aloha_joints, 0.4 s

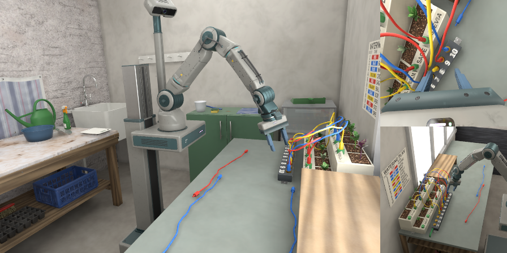R joints 4 38 -10 104 31 25 17, 625 -89 128, 30 6 -95, -78 -56 -28, 55. Torso joints 521. Base. Camera 718 -1151 472, -42 88 -23, 91 42 -6
[0.078, 0.658, -0.167, 1.817, 0.547, 0.439, 0.297, 0.50, 0.521, 0.000, 0.000, 0.000]

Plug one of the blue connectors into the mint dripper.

[0.148, 0.710, -0.234, 1.686, 0.605, 0.652, 0.473, 0.50, 0.521, 0.000, 0.000, 0.000]
